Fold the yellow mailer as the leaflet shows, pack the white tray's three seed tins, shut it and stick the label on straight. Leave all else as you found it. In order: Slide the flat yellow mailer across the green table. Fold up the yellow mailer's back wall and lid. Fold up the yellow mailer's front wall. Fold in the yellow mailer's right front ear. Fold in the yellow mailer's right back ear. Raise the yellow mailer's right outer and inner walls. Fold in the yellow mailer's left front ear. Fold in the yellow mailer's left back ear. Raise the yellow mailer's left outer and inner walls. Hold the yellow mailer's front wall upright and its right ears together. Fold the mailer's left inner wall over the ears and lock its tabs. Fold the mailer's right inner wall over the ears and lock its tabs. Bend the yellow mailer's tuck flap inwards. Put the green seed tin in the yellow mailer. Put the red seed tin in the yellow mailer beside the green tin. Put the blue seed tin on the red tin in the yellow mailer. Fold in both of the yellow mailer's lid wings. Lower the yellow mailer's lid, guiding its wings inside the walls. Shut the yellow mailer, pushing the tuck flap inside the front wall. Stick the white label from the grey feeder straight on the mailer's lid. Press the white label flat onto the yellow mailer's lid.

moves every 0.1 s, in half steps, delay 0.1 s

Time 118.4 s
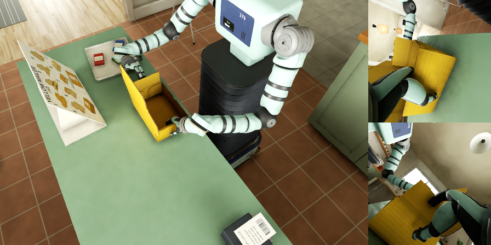C555 R450714454545557431529418451067t513500604i518578606m503580605e481704534 L482731397457589485550509414006t512468603i517450605m504449605e579708401

R520502470505500505500i500501499m500499501
R517506473511500507500t500502500i500501500m500499501
R515508479514500510500t500507501i500497501m500498501
R512508482518500511500t500502500i500498500m500499500
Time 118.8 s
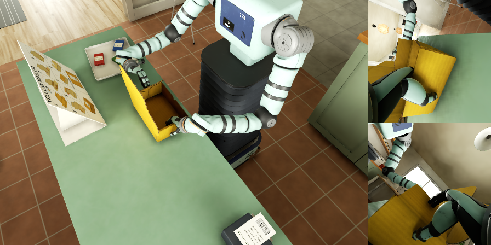C555 R453715448543562434532422447065t513500604i518579605m503578605e482705532 L482731397457589485550509414006t512468603i517450605m504450605e579708401

R509506488521500513500
R508504492523500516500t500501499m500497500
R508504492523500516500t500503500m500498500
R506504493523500514500t501516500i500490501m500493500 Lt500492497i500505499
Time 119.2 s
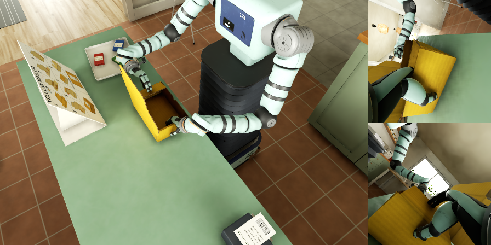C555 R455717446535576445540435435060t513503604i518577605m503576605e480703533 L482731397457589484550509414006t512468603i517450605m504450605e579708401

R505504495523500514500t501519499i499488500m500493500
R505504495523500516500t500511500i500493500m500495500
R506504493519498517500t500505500i500499500m500498500
R505502495517498516500t500503500
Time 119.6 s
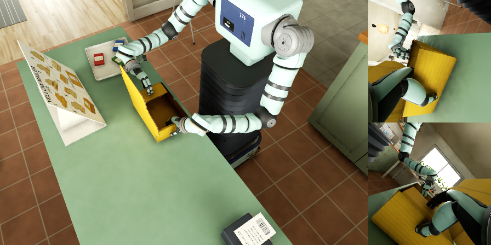C555 R455719445526588460546452425048t513510605i518569606m503571605e476701533 L482731397457589484550509414006t511469603i518451605m504450605e579708401

R503504495515500516500i500501500
R503506495512502517500t500507499i500497499m500497500
R502506499510502519500m500496500
R502506499506500516500
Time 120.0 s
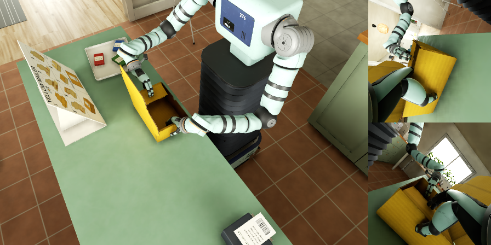C555 R455721445513594469551467421046t514511604i518569605m503570605e475700534 L482731397457589484550509414005t511468603i518451605m504450605e579708401

R500502498504500509500t499503500i500499500
Rt499502500m500499500
Rt498501500i500501500
Rt498500500
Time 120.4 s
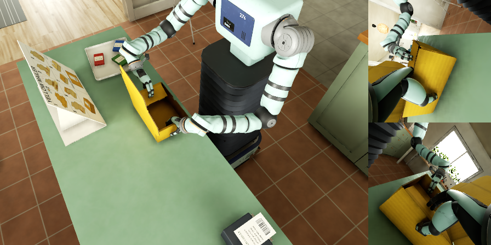C555 R455721445508596472553472420044t514512604i518568605m503568605e475700534 L482731397457589484550509414005t511468603i518451605m504450605e579708401

R502502500500500502500t499503500i500499500
R502504500503500511500t499506500i500497500m500499500
R500506500506502518500t500507499i500495500m500497500e507506498
R500506500506502520500
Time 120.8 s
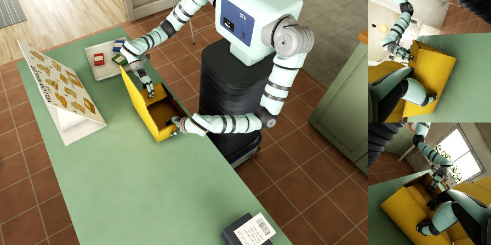C555 R454722445500597474554478419042t513513604i518568605m503568605e476700534 L482731397457589484550509414005t511468603i518451605m504450605e579708401

R500508500506502520500t500506500i500495500m500496500
R498508501507502520500i499495500
R498508501508504518500t500505500m500497500
R498506501506504518500t500505500i499494500m500497500
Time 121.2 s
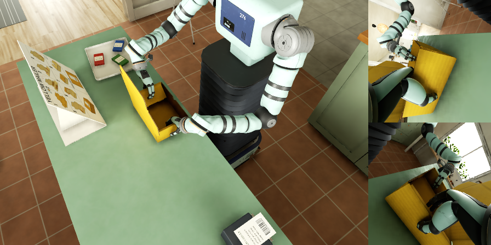C555 R454724445486597479555490417036t513517604i518566605m503564605e476701535 L482731397457589484550509414005t511468603i518451605m504450605e579708401

R498506501506504520500m500497500
R498506501506504518500t500505499i500494499
R497506503505504515500m500497499
R495506503503504513500t500505499i500495499
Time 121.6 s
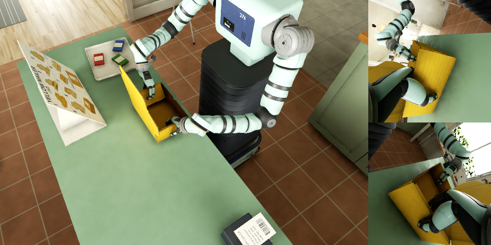C555 R453725446472595483553500415029t513520604i518563605m503562605e478702535 L482731397457589484550509414005t511468603i518451605m504450605e579708401

R495502503503502513500m500498500
R497502503502502511500i500496500
R497502503500502510500i500495500m500498500
R497500503500502510500t500502500m500498500
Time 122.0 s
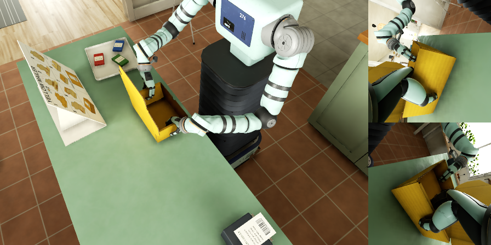C555 R452726446464592484551505414025t513523604i518561605m503560605e479703536 L482731397457589484550509414005t511468603i518450605m504450605e579708401

R497500503500502508500t500503500 Lt501491497m500501500
R497502503501502506500m500498500
R497502503501502506500t500503500i500496500m500498500
Ri500496500m500497500
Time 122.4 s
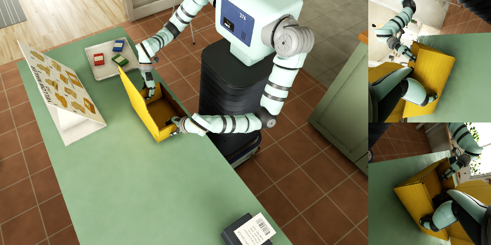C555 R451726447459590485550508414021t514525604i518559605m503558605e480704537 L482731397457589484550509414005t511468603i518450605m504450605e579708401

R500498502500500502500t500502500i500496500
R500498502498498501500t500503499i499495499m500497499
Rt500505499i499494499m500496499
R499498504498500500500t500506498i499493498
